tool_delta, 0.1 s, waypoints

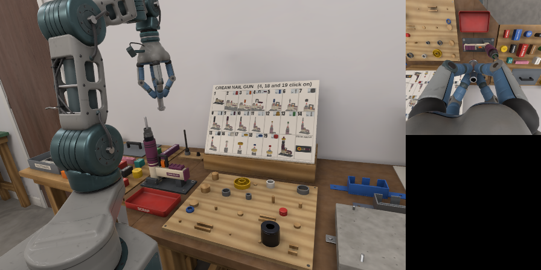R -158 99 794, 0 100 0, -32 0 95, 13, tips 0 -16 158, 16 0 157, 0 16 158, -16 0 158. Base. Camera 446, -3 31 95, 99 11 0

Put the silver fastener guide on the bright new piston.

R555556490500500499488t500509496i489500495m500485493r513500494 B500500501
